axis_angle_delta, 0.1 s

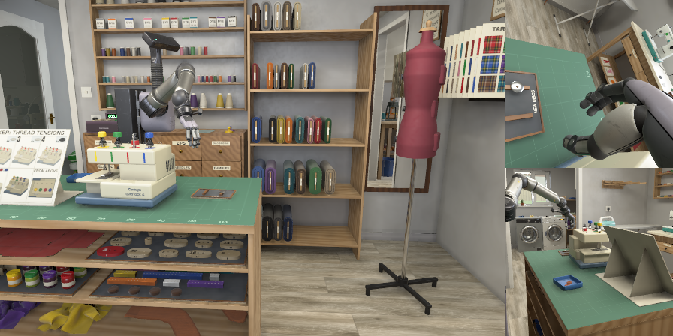R 390 -592 204, -2 0 -100, 57 -82 -1, 38, tips 13 14 105, 20 65 105, 5 64 105, -8 34 55. Base. Camera 722 -1871 388, -7 98 -21, 100 8 0

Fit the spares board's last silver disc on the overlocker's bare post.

position: 6.3 -0.3 -6.0; rotation: 0.01 -0.08 1.00 14.0; gripper: 3.8; thumb: 0.0 0.0 0.0; ring: 0.0 0.0 -0.1
base: 0.0 0.0 0.0
